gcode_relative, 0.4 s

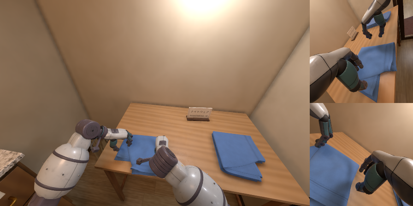R 548 -36 116, 20 -6 -98, 97 -11 20, 41, tips 21 27 153, 30 89 154, 6 89 154. L 583 196 115, 5 -2 -100, -54 84 -4, 49, tips 21 -24 153, 30 -93 155, 6 -93 155. Base. Head 0 35. Camera 172 0 732, 81 0 -58, 0 -100 0

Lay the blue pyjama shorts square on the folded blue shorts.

T1 G91 G1 X26.3 Y-4.4 Z0.4 A1.4 B2.1 C-7.3 S41.8
T1 M100 (thumb) -0.2 -1.0 0.0
T2 G91 G1 X30.8 Y2.8 Z-1.3 A0.6 B2.2 C-8.3 S53.6
T2 M100 (thumb) 0.9 0.7 0.0
T2 M100 (index) 0.0 -1.8 0.0
T2 M100 (middle) 0.0 -2.2 0.0
